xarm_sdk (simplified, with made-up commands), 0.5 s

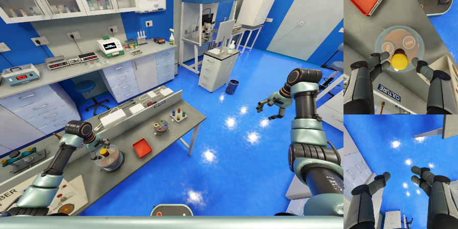R 564 -527 333, 8 -2 -100, 88 46 6, 45, tips 0 -31 146, 12 30 147, -12 31 147. L 418 403 162, 0 0 -100, -99 13 0, 47, tips 0 33 146, 12 -32 147, -12 -31 147. Base. Head 0 48. Camera 133 0 808, 67 0 -75, 0 -100 0
right.set_servo_cartesian([563.6, -527.4, 332.9, 176.3, 3.2, 117.4])
right.set_gripper_position(303)
right.move_thumb(0.0, -31.4, 145.6)
right.move_index(11.5, 30.2, 146.6)
right.move_middle(-11.5, 30.8, 146.9)
left.set_servo_cartesian([418.3, 402.7, 161.5, 179.8, 0.1, -97.3])
left.set_gripper_position(318)
left.move_thumb(0.0, 32.6, 145.6)
left.move_index(11.5, -31.9, 146.8)
left.move_middle(-11.5, -31.3, 146.8)
base.move(0.0, 0.0, 0.0)
head.move(-0.1, 48.1)

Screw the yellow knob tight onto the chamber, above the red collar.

right.set_servo_cartesian([563.7, -527.2, 333.0, 176.2, 3.2, 117.4])
right.set_gripper_position(304)
right.move_thumb(0.0, -30.7, 145.6)
right.move_middle(-11.5, 30.4, 146.9)
left.set_servo_cartesian([419.5, 400.5, 161.5, 180.1, 0.2, -34.3])
left.set_gripper_position(315)
left.move_thumb(0.0, 32.0, 145.9)
left.move_index(11.5, -31.7, 146.9)
left.move_middle(-11.5, -32.0, 146.8)
head.move(0.1, 48.1)
